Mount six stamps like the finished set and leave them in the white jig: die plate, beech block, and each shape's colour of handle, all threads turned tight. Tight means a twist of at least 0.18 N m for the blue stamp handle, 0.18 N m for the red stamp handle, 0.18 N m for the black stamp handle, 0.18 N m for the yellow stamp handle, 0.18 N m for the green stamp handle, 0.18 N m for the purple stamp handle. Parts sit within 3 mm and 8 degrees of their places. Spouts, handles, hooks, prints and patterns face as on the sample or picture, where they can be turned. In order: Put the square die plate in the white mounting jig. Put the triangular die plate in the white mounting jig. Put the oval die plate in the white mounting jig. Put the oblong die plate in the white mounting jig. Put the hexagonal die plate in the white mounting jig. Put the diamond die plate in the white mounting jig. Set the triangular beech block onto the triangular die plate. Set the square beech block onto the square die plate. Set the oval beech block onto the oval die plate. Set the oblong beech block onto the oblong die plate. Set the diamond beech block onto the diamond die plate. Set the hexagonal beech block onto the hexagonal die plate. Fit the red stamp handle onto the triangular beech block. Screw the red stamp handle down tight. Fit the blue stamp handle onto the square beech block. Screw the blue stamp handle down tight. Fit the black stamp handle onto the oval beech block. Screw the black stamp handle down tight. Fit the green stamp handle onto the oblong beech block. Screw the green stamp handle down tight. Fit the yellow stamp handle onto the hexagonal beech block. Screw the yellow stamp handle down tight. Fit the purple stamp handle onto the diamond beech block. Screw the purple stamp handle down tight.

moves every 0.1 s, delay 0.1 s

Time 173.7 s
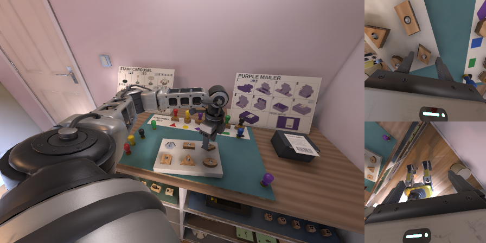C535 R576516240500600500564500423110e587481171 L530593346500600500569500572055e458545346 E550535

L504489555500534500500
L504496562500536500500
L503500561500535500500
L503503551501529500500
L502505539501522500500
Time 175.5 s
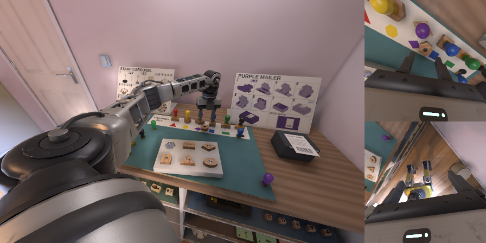C535 R576516240500600500564500423110e587481171 L533596384500600500600500507052e471546347 E550535

L500529500
L500518500500500500492
L500508500
L500502500500500500460
L500500500500500500460
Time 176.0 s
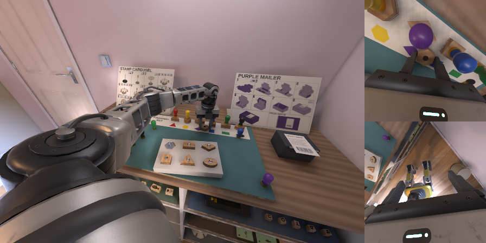C535 R576516240500600500564500423110e587481171 L533607384500600500600500507039e471549346 E550535

L500500500500500500490
L500500500500500500490
L500498500500500500490
L500491500
L499481500
L493469495500498500500
L485463487500495500500
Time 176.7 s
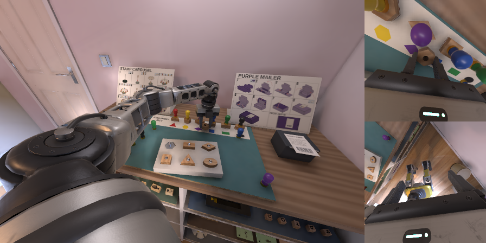C535 R576516240500600500564500423110e587481171 L532601384500600500600500507039e469546346 E550535

L470469474500492500500
L457482463500489500500
L449493458499488500500
L447498456499488500500
L448500455499488500500
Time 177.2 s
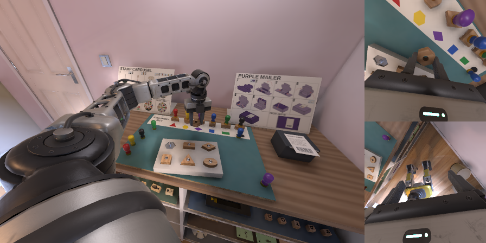C535 R576516240500600500564500423110e587481171 L513590367500600501597499524039e441541343 E550535

L449502456499488501500
L454503461499490500500
L463505468499493500500
L477508479499496500500
L489509490
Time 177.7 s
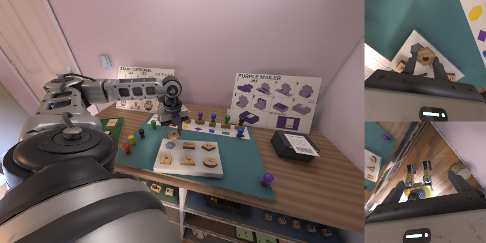C535 R576516240500600500564500423110e587481171 L489591348500600501592499540039e419533330 E550535

L496506497
hold
hold
hold
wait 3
L501502500
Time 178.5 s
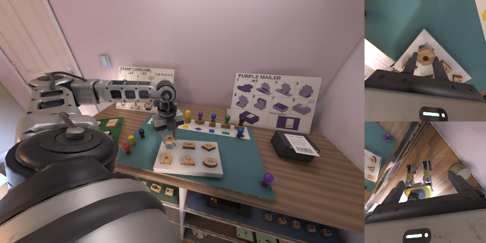C535 R576516240500600500564500423110e587481171 L488593346500600500591500541039e418533329 E550535

L501505500
L500508500
L500510500
L500510500
L500510500
